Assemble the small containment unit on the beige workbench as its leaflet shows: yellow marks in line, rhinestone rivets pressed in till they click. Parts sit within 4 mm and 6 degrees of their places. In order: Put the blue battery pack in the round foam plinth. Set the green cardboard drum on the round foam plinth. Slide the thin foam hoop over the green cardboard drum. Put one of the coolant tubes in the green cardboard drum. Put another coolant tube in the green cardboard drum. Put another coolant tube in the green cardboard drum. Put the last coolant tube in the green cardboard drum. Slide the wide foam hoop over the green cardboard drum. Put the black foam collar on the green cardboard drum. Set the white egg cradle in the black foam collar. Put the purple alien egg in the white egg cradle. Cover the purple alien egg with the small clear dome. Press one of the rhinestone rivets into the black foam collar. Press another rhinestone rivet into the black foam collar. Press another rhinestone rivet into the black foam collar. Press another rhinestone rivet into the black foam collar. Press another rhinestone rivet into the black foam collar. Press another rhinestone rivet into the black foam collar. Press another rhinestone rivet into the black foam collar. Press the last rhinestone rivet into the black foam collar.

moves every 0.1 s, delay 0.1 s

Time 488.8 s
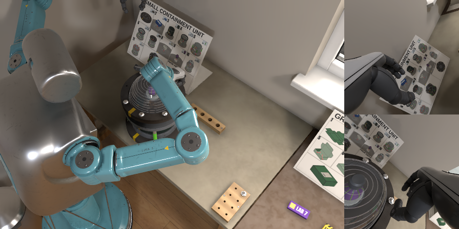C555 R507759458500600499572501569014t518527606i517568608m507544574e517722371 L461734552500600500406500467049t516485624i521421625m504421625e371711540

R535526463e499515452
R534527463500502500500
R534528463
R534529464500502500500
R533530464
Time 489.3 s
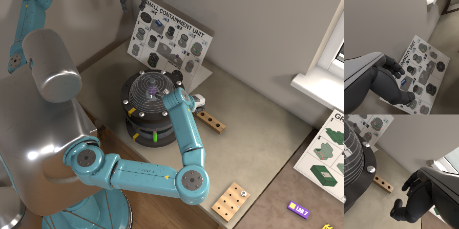C555 R523772440500600500574500568014t518527606i517568608m507544574e515729351 L461734552500600499406500467049t516485624i521421625m504421625e371711540

R533530464500502500500
R533530464500502500500
R533530465500502500500
R533531465500502500500
R533532465500502500500
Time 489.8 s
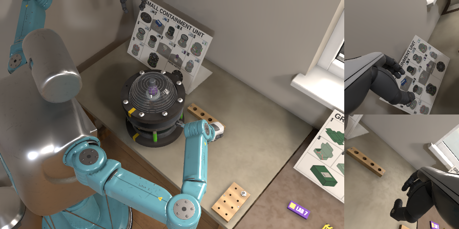C555 R540787421500600499576501565014t518527606i517568608m507544574e508735333 L461734552500600500406500467049t516485624i521421625m504421625e371711540

R532532464500502500500
R532531465500502499500
R533530465500502499500e494501491
R533530464e497501496
R532529465500502500500
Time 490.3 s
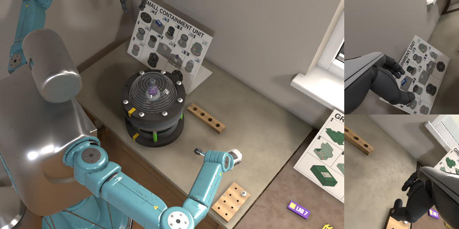C555 R559806400500600499578501563014t518527606i517568608m507544574e503738326 L461734552500600500406500467049t516485624i521421625m504421625e371711540

R530529467
R525526474500501499500
R518522481
R510515489
R504507496
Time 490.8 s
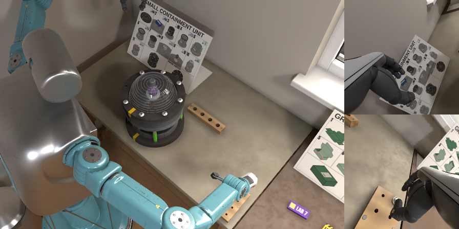C555 R571818387500600499579500561014t518527606i517568608m507544574e504741327 L461734552500600500406500467049t516485624i521421625m504421625e371710540

hold
hold
R500500500
R500506500501500500500
R500512501
